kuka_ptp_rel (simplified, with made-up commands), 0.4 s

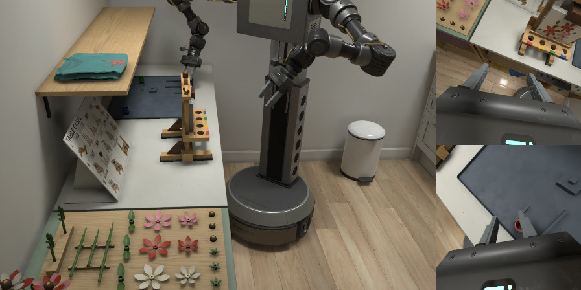R joints -41 82 -70 117 60 -9 -120, 141 -487 876, 63 11 -77, 6 -99 -8, 42. L joints 58 51 -55 120 -69 -23 -80, 536 220 1074, 46 -43 -78, -67 -74 1, 82. Torso joints 869. Base. Camera 1839 905 1734, -71 -49 -51, -57 82 1

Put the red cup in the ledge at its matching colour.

R: PTP_REL {A1 -1.08, A2 -1.58, A3 -0.54, A4 -3.71, A5 3.03, A6 1.60, A7 -2.24}
L: PTP_REL {A1 0.00, A2 0.01, A3 0.00, A4 0.05, A5 -0.01, A6 -0.01, A7 0.04}
